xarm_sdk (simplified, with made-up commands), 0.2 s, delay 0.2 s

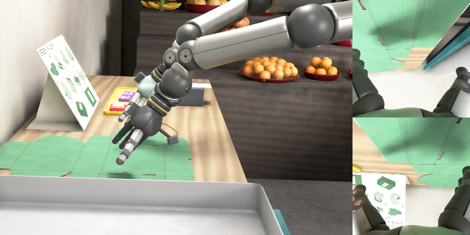R 814 -92 864, 60 -14 -78, 4 99 -14, 126, tips 0 -103 125, 23 101 129, 0 101 129, -23 101 129. L 813 295 857, 59 15 -79, -5 99 15, 126, tips 0 102 125, 23 -101 129, 0 -101 129, -23 -101 129. Base. Camera 712 1537 1309, -3 -96 -27, -100 2 4
right.set_servo_cartesian([813.5, -92.4, 864.4, -169.7, 37.1, -176.3])
right.set_gripper_position(850)
right.move_thumb(0.0, -102.8, 124.7)
right.move_index(23.0, 101.3, 129.2)
right.move_middle(0.0, 101.3, 129.2)
right.move_ring(-23.0, 101.3, 129.2)
left.set_servo_cartesian([813.4, 294.8, 857.1, 169.5, 36.1, 176.4])
left.set_gripper_position(850)
left.move_thumb(0.0, 101.8, 125.0)
left.move_index(23.0, -101.2, 129.3)
left.move_middle(0.0, -101.2, 129.3)
left.move_ring(-23.0, -101.2, 129.3)
base.move(0.0, 0.0, 0.0)

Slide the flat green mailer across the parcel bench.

right.set_servo_cartesian([812.6, -93.1, 845.6, -169.8, 37.1, -176.3])
right.move_thumb(0.0, -102.7, 124.8)
right.move_index(23.0, 101.7, 128.8)
right.move_middle(0.0, 101.7, 128.8)
right.move_ring(-23.0, 101.7, 128.8)
left.set_servo_cartesian([813.2, 295.4, 840.1, 169.5, 36.1, 176.4])
left.move_thumb(0.0, 102.6, 124.2)
left.move_index(23.0, -102.6, 128.0)
left.move_middle(0.0, -102.6, 128.0)
left.move_ring(-23.0, -102.6, 128.0)
base.move(0.0, -0.1, 0.0)
